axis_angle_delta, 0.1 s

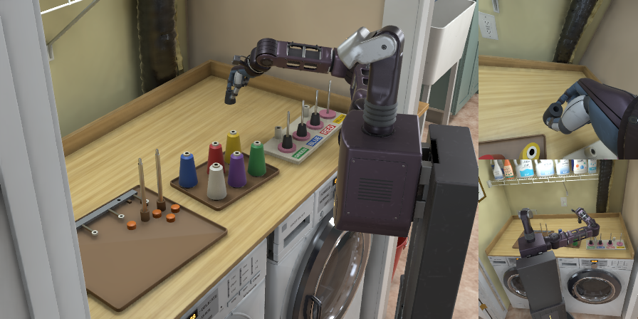R 463 -516 210, 34 17 -93, 47 -88 1, 13, tips 13 21 104, 13 55 105, 5 38 52, -9 35 47, -18 35 43. Base. Camera 107 1213 1054, 16 -84 -52, -98 -19 0

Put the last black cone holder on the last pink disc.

position: -4.4 -4.8 -0.2; rotation: -0.11 0.03 -0.99 4.0; gripper: 0.0; thumb: 0.1 1.4 -0.4; index: 0.2 -1.3 -0.4; middle: 0.0 0.0 0.0; ring: 0.0 0.0 0.0; little: 0.0 0.0 0.0
base: 0.0 0.0 0.0
